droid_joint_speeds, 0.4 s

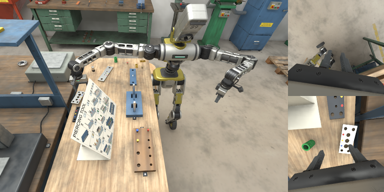R joints 74 100 -81 57 96 -86 -50, 218 -728 98, 0 1 -100, 12 -99 -1, 78. L joints 101 52 -90 108 99 -97 101, 419 219 176, 0 1 -100, 70 -71 0, 29. Torso joints 419. Base. Camera 1070 -380 921, -68 10 -73, 8 100 5

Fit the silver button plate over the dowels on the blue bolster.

[-0.02, -0.04, -0.04, -0.09, 0.03, 0.04, -0.06, 0.29, 0.00, 0.00, 0.00, 0.00, 0.00, 0.00, 0.00, 0.74, 0.000, 0.000, 0.000, 0.000]
